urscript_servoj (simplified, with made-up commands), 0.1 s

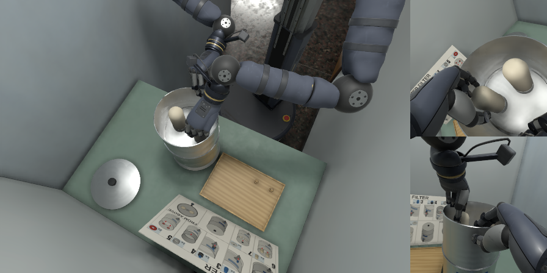R joints 57 20 -115 108 -32 -77 141, 456 70 302, 47 54 -70, 87 -12 49, 0, tips 15 40 124, 23 54 125, 5 53 126, -10 43 56, -22 42 51. L joints 35 31 -55 104 14 -81 62, 543 137 291, 0 -1 -100, -99 -14 0, 35, tips 15 -12 124, 15 -82 125, 6 -44 74, -10 -41 65, -21 -39 59. Torso joints 940. Base. Camera 690 396 995, -18 -30 -94, -75 66 -6
right: servoj([0.9918, 0.3422, -2.0129, 1.8791, -0.5583, -1.3420, 2.4539])
right: rq_move(255)
right: set_thumb([0.015, 0.040, 0.124])
right: set_index([0.023, 0.054, 0.125])
right: set_middle([0.005, 0.053, 0.126])
right: set_ring([-0.010, 0.043, 0.056])
right: set_little([-0.022, 0.042, 0.051])
left: servoj([0.6140, 0.5433, -0.9533, 1.8232, 0.2447, -1.4220, 1.0882])
left: rq_move(161)
left: set_thumb([0.015, -0.012, 0.124])
left: set_index([0.015, -0.082, 0.125])
left: set_middle([0.006, -0.044, 0.074])
left: set_ring([-0.010, -0.041, 0.065])
left: set_little([-0.021, -0.039, 0.059])
set_torso([0.940])
set_base([0.000, 0.000, 0.0000])

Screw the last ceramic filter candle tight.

right: servoj([0.9898, 0.3417, -2.0136, 1.8793, -0.5638, -1.3479, 2.4540])
right: set_thumb([0.017, 0.059, 0.116])
right: set_index([0.021, 0.044, 0.121])
right: set_middle([0.005, 0.041, 0.120])
right: set_little([-0.021, 0.041, 0.052])
left: servoj([0.5988, 0.3594, -0.9064, 1.7207, 0.0424, -1.7462, 1.4102])
left: set_thumb([0.014, -0.012, 0.124])
left: set_ring([-0.010, -0.040, 0.066])
left: set_little([-0.021, -0.039, 0.060])
set_base([0.000, 0.000, 0.0003])
